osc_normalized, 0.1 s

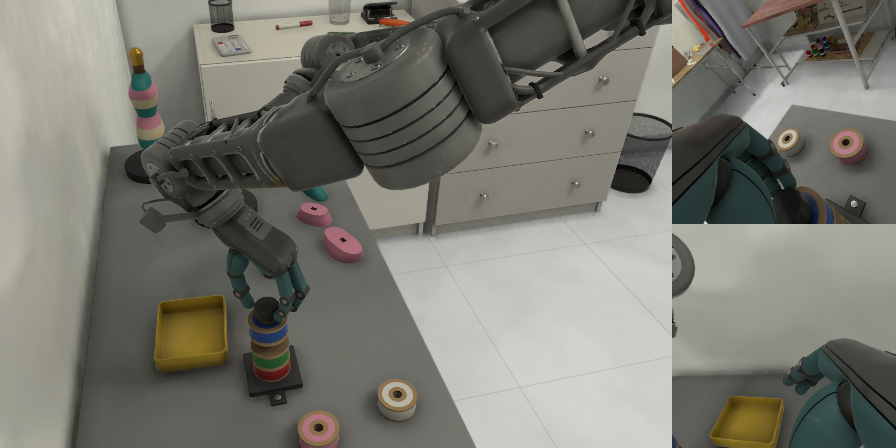R 364 -158 207, 16 62 -77, 97 -25 0, 96, tips 15 -12 123, 23 106 124, 6 106 125, -10 40 66. L 417 47 137, 1 -1 -100, 81 -59 1, 33, tips 15 -22 124, 24 -69 125, 7 -71 125, -10 -40 66. Base. Camera 517 650 702, -26 -77 -58, -95 31 0

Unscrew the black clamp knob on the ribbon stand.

[0.000, 0.000, 0.000, 0.000, 0.000, 0.000, -1.00, 0.000, 0.000, 0.000, 0.000, 0.000, 0.000, 0.000, 0.000, 0.000, 0.000, 0.000, 0.000, 0.000, 0.000, 0.000, -0.002, -0.007, 0.254, 0.45, 0.001, -0.019, 0.000, 0.000, 0.012, 0.000, 0.000, 0.010, 0.000, 0.000, 0.000, 0.000, 0.000, 0.000, 0.000]
